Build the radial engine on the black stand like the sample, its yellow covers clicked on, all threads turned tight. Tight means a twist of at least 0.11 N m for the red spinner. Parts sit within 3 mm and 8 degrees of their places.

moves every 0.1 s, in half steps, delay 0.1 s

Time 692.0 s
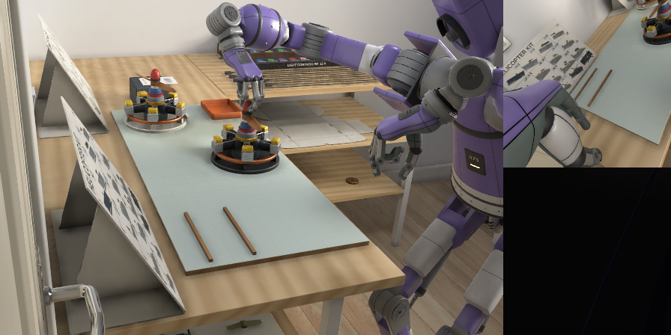C525 R503626613500600501550501414024t515527624i524564626m506567625r490541566e549596665 L569614498500600500598500480018t515475625i515430626m506456574r490460566e658575457

R498500499500614500500t502522493i498490497m499489496
R500500500500614500500t501522493i498489497r500500497
R498500499499612502500r500500497e560522533
R498500499497614501500
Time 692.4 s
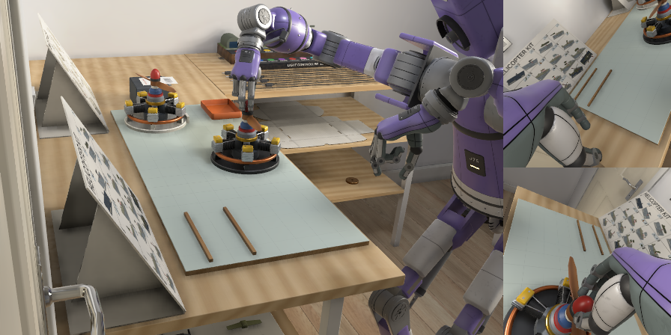C525 R503626613501600501470501405020t516529624i524564625m506565625r490541563e564603675 L569614497500600500598500480018t515475625i515430626m506456574r490460566e658575457

R498500499497612501500r500500497e524504511
R497500501498616499500
R497500501500614500500
R497500501500616500500r500501498
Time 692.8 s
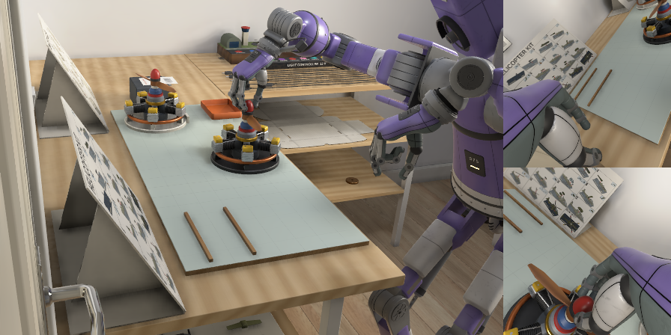C525 R503626613500600500410500457020t515529624i524563625m506564625r490541559e569604678 L569614497500600500598500480018t515475625i515430626m506456574r490460566e658575457

R496500503500608500500
R496500503500588500500
R499500502500558500500r500501499
R498500504500532500500
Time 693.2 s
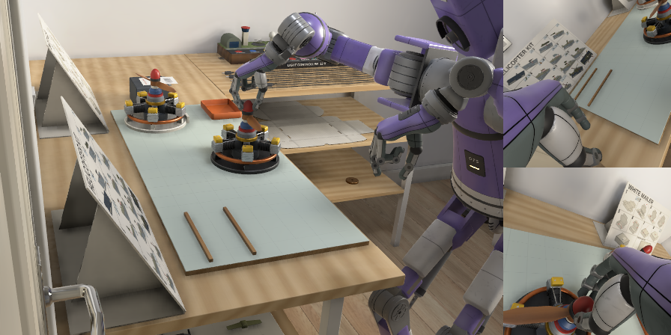C525 R503626613500600500405500531020t515529624i524563625m506564625r490542557e558599672 L569614497500600500598500480018t515475625i515430626m506456574r490460566e658575457

hold
hold
hold
R500500500500500500500
hold
